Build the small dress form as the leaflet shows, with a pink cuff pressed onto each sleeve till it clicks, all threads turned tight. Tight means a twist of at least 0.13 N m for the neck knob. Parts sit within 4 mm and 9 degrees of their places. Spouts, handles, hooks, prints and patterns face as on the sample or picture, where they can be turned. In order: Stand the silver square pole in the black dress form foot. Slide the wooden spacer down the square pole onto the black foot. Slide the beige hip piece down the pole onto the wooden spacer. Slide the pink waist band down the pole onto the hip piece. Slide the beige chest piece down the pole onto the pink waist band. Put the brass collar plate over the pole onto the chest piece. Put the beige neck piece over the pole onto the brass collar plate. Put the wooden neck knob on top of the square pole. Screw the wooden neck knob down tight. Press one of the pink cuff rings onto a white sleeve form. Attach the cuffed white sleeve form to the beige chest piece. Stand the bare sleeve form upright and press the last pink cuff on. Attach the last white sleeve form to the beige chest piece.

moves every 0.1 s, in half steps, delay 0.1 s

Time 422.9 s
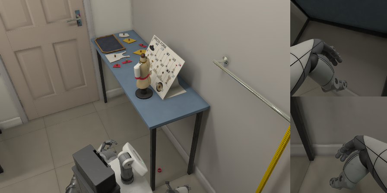C540 R559919495498582558599493512055t513515634i526586636m507586635r489543571e578887388 L434896574599516501492557418048t513482634i526418635m507417635r489456571e374888470

R571546479495522503500e503494477
R580550474495524503500e506490478
R584548469495524503500e505490476
R583546464495524503500e503494477
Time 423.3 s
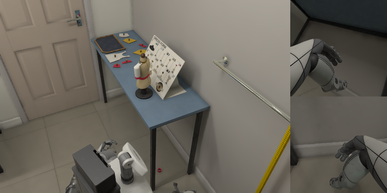C540 R577930490506584554600497495055t513515634i526586636m507586635r489543571e579885383 L434896574599516501492557418048t513482634i526418635m507417635r489456571e374888470

R582544463497526502500e501494478
R582542458497526502500e501494478
R582538454497526502500e501492478
R580536450498526504500e501494478
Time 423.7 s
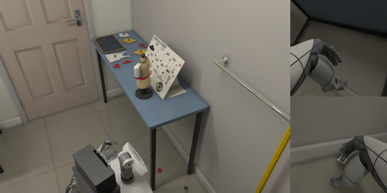C540 R595940481513586550597499476055t513515634i526586636m507586635r489543571e579883378 L434896574599516501492557418048t513482634i526418635m507417635r489456571e374888470

R579534448498526501500e501492478
R578534447498524501500e500494481
R568536457498522501500e498498492
R557538471498518501500e498504504
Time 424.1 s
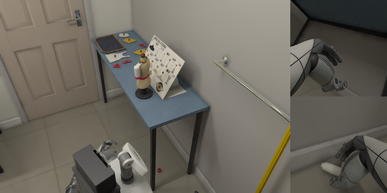C540 R610946472519587546592500462055t513515634i526586636m507586635r489543571e580882375 L434896574599516501492557418048t513482634i526418635m507417635r489456571e374888470

R536534490e497508514
R516524504500504500500e496510516
R502512508e497506511
hold
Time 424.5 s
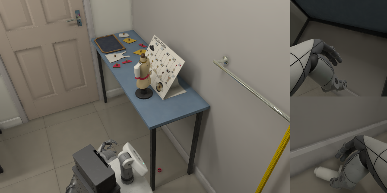C540 R617953471522587545590500456055t513515634i526586636m507586635r489543571e579883376 L434896574599516501492557418048t513482634i526418635m507417635r489456571e374888470

hold
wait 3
R501500502
hold
hold
